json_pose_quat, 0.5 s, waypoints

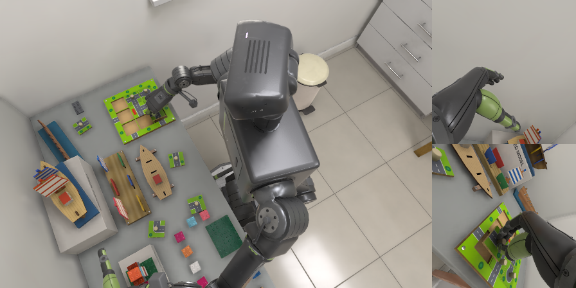R 307 -358 66, 23 -27 -93, 88 47 8, 7, tips 14 35 124, 24 55 125, 6 58 125, -11 43 56, -22 41 51. L 485 231 512, 59 -76 -28, -81 -53 -26, 96, tips 15 12 123, 21 -106 124, 4 -106 125, -13 -107 122, -28 -104 102. Base. Camera 217 274 1136, -10 -37 -93, -97 25 0
{"right": {"position": [0.307, -0.358, 0.066], "rotation": [0.174, 0.509, 0.841, -0.058], "gripper": 0.007, "thumb": [0.014, 0.035, 0.124], "index": [0.024, 0.055, 0.125], "middle": [0.006, 0.058, 0.125], "ring": [-0.011, 0.043, 0.056], "little": [-0.022, 0.041, 0.051]}, "left": {"position": [0.485, 0.231, 0.512], "rotation": [0.188, 0.664, -0.448, 0.568], "gripper": 0.096, "thumb": [0.015, 0.012, 0.123], "index": [0.021, -0.106, 0.124], "middle": [0.004, -0.106, 0.125], "ring": [-0.013, -0.107, 0.122], "little": [-0.028, -0.104, 0.102]}, "base": [0.000, 0.000, 0.000]}

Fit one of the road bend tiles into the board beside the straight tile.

{"right": {"position": [0.303, -0.367, 0.057], "rotation": [0.172, 0.538, 0.822, -0.068], "gripper": 0.000, "thumb": [0.014, 0.042, 0.122], "index": [0.023, 0.051, 0.124], "middle": [0.006, 0.054, 0.123], "ring": [-0.010, 0.043, 0.056]}, "left": {"position": [0.485, 0.231, 0.511]}}
